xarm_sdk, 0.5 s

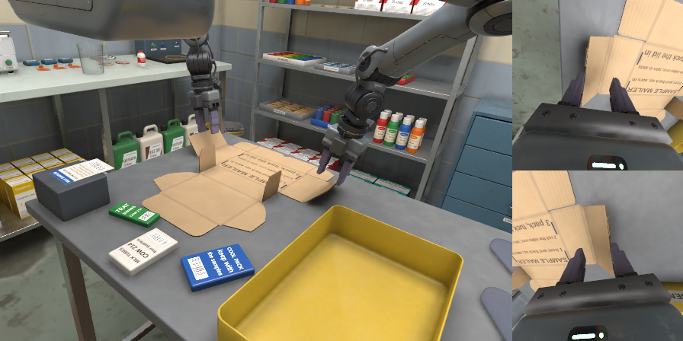R 440 -212 70, -1 20 -98, 0 -98 -20, 48. L 437 232 71, 0 -19 -98, 1 -98 19, 48. Base. Camera -306 -511 451, 73 52 -45, 61 -79 7
right.set_servo_cartesian([440.2, -212.0, 70.2, -168.6, 0.4, 0.3])
right.set_gripper_position(431)
left.set_servo_cartesian([437.1, 232.0, 71.4, 168.9, 0.0, 0.8])
left.set_gripper_position(431)
base.move(0.0, 0.0, 0.0)

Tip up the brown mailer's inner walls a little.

right.set_servo_cartesian([442.0, -235.0, 40.5, -174.3, 0.1, 0.3])
right.set_gripper_position(400)
left.set_servo_cartesian([438.0, 255.8, 40.1, 174.4, 0.0, 0.1])
left.set_gripper_position(396)
base.move(0.0, 0.1, 0.0)
